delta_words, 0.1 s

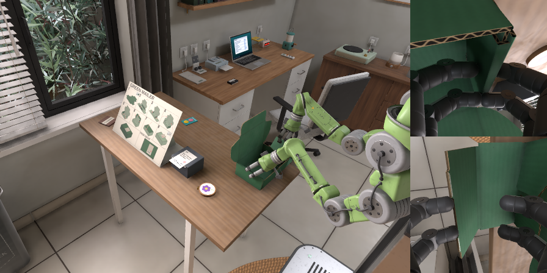R 490 887 1142, -17 97 -17, -67 -24 -70, 45, tips 18 -32 130, 18 29 130, -18 29 130, -18 -31 130. L 269 897 920, -59 79 16, -62 -32 -72, 6, tips 17 14 131, 18 -8 125, -18 -3 125, -18 10 124. Base. Camera 953, 4 60 80, 100 -7 0

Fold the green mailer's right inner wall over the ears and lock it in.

R right 21 down 24 away 24 tipaway 0 close 1t500501500i500500500m500500500r500503500 L right 1 down 24 near 3 tipnear 2 tipright 2 close 6t501481486i500512492m500521489r500472489 B500500500
